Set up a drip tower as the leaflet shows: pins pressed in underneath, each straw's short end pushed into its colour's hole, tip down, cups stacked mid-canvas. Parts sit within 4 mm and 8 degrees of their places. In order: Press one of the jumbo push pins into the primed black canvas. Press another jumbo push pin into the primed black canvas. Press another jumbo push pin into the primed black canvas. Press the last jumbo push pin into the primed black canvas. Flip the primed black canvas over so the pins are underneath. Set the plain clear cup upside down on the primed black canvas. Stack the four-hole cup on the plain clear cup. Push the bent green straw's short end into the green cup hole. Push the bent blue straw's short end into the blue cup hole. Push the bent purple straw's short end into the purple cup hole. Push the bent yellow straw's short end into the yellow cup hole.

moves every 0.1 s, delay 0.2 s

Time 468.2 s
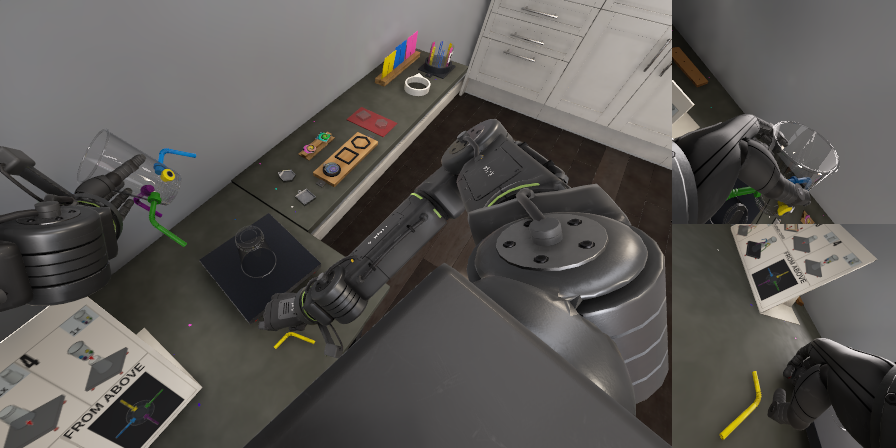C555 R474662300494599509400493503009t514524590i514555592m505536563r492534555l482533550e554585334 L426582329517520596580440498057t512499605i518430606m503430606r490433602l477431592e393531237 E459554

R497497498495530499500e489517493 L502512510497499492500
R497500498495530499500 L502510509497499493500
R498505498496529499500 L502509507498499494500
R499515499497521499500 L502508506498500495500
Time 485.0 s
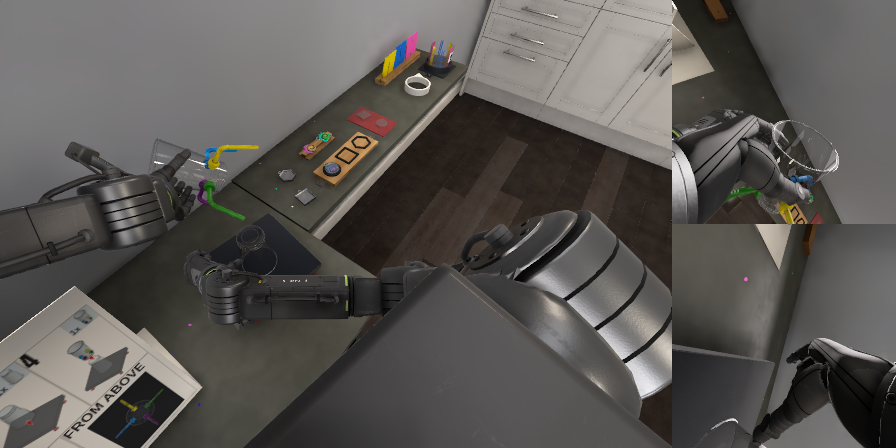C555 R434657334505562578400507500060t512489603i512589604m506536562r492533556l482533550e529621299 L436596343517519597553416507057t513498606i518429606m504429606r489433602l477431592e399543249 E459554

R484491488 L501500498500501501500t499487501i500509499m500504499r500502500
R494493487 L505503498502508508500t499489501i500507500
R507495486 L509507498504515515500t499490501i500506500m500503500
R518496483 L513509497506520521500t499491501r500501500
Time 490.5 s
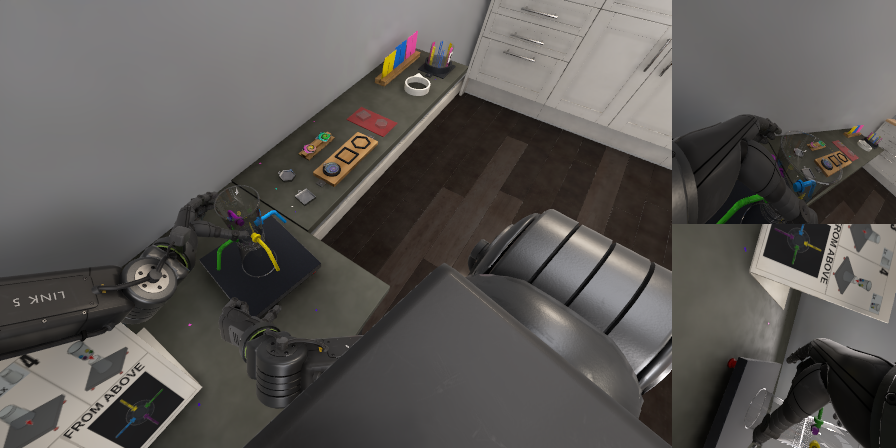C555 R459649305505562578400507500060t512489603i512589604m506536562r492533556l482533550e554624280 L450617337568546557565499424081t513517600i518405601m503404602r489404599l476407582e400551251 E459554

R508498494 L490478483502499501500
R516497488 L490474477505498502500
R523496481e521496487 L491469470507497502500
R527496477e526494476 L490466465509497502500
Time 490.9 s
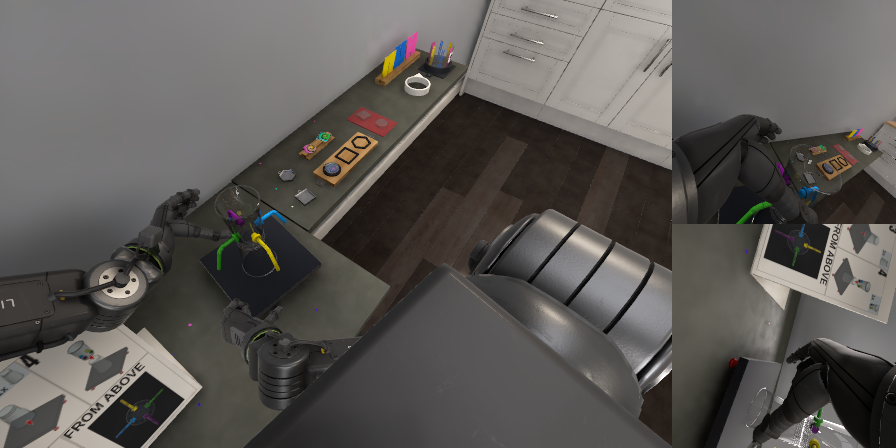C555 R461649304505562578400507500060t512489603i512589604m506536562r492533556l482533550e555624280 L446609332567546558565500424081t513517600i518405601m503404602r489404599l476407582e396545245 E459554

R527496477e527493475 L490464464509497502500
R525496480 L490465465509497502500
R522497483 L492470471508497501500
R517498487 L494477478506498501500
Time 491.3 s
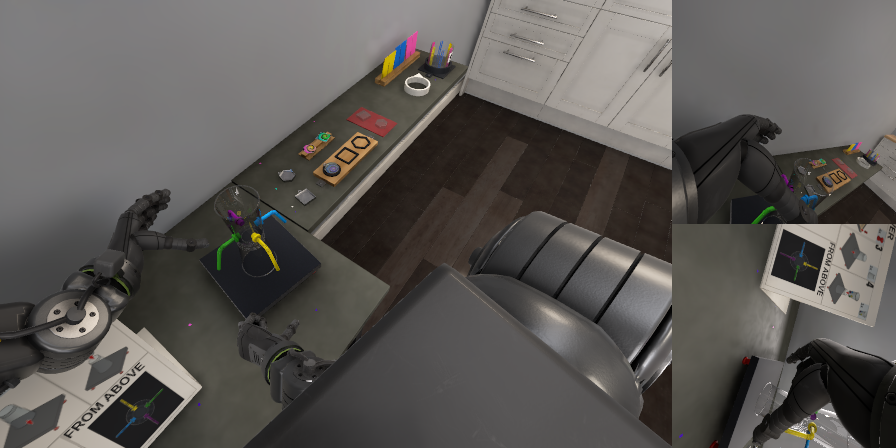C555 R469648296504562578400507500060t512489603i512589604m506536562r492533556l482533550e563622273 L442597320563541565568510428081t513517600i518405601m503404602r489404599l476407582e390538235 E459554

R511499492 L496486487
hold
L500498498501500500500
hold
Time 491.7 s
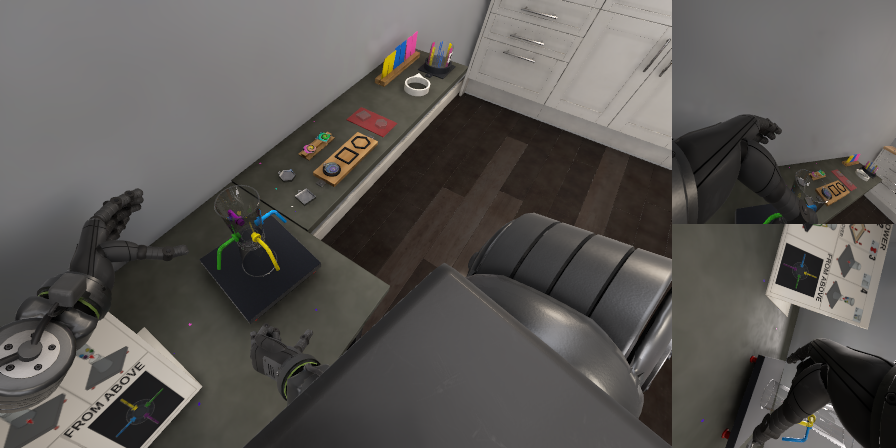C555 R475647292504562578400507500060t512489603i512589604m506536562r492533556l482533550e569620270 L439590313561538569570515430081t513517600i518405601m503404602r489404599l476407582e386534226 E459554

hold
hold
hold
hold
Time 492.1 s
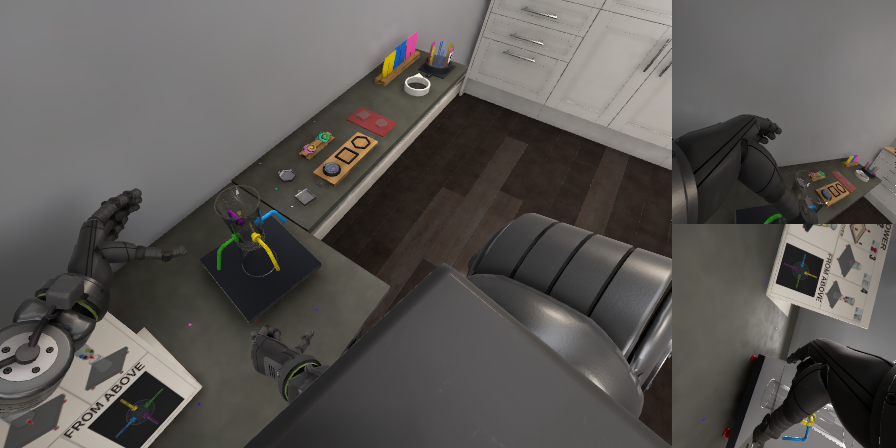C555 R475647292505562578400507500060t512489603i512589604m506536562r492533556l482533550e570620270 L439590313561537570570516430081t513517600i518405601m503404602r489404599l476407582e386535225 E459554

hold
hold
hold
hold
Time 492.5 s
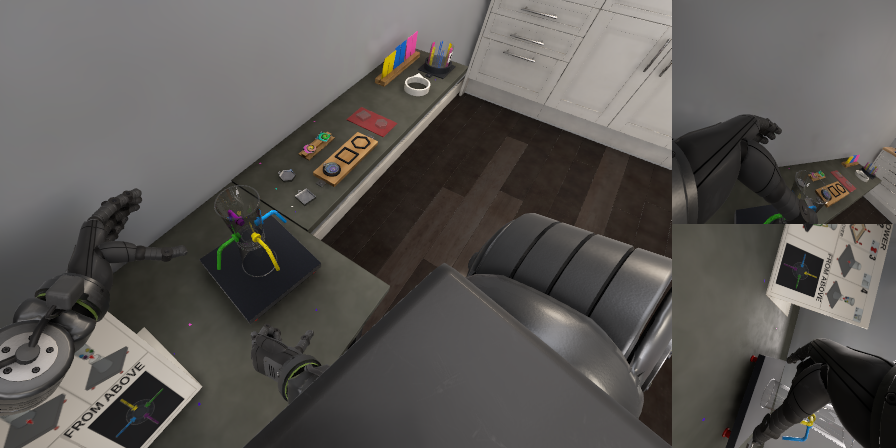C555 R475647292505562579400507500060t512489603i512589604m506536562r492533556l482533550e570620270 L439589313561537570570516430081t513517600i518405601m503404602r489404599l476407582e386535225 E459554

hold
hold
hold
hold
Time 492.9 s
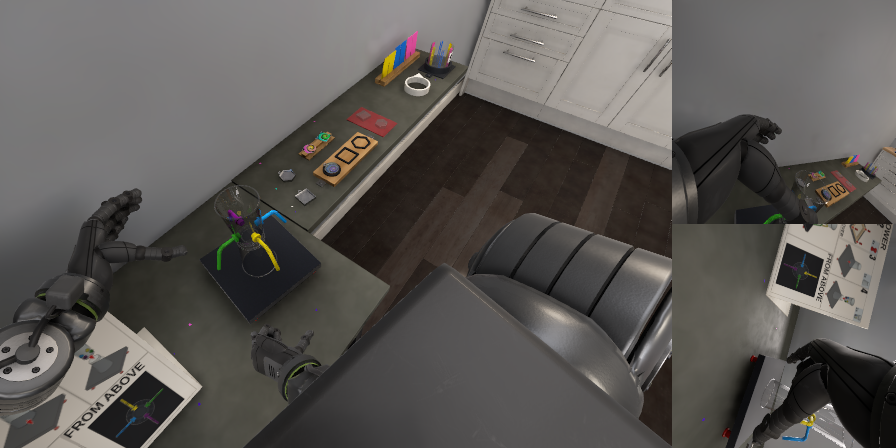C555 R475647292505562579400507500060t512489603i512589604m506536562r492533556l482533550e570620270 L439590313561537570570516430081t513517600i518405601m503404602r489404599l476407582e386535225 E459554

done
